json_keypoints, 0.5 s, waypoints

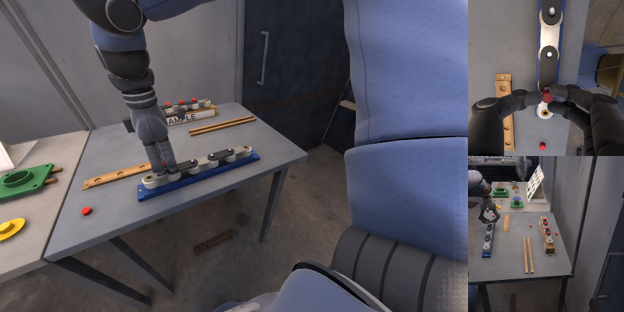R 508 -8 79, -1 -1 -100, -100 -1 1, 9, tips 0 -17 158, 15 15 160, -15 13 160. Base. Camera 131 -40 384, 69 -33 -64, -43 -90 0
{"arm": {"points": [510.0, -7.1, 199.2, 522.9, -7.8, 79.1, 494.0, -8.1, 79.4], "thumb": [0.0, -17.3, 158.0], "index": [15.2, 14.8, 160.1], "middle": [-15.2, 13.3, 159.8]}, "base": [0.0, 0.0, 0.000]}

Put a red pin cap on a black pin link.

{"arm": {"points": [512.0, -13.6, 185.7, 519.4, -15.7, 65.5, 499.4, -16.0, 65.9], "thumb": [0.0, -14.9, 157.0], "index": [15.2, 10.9, 158.1], "middle": [-15.2, 11.7, 158.5]}, "base": [0.1, 0.1, 0.000]}
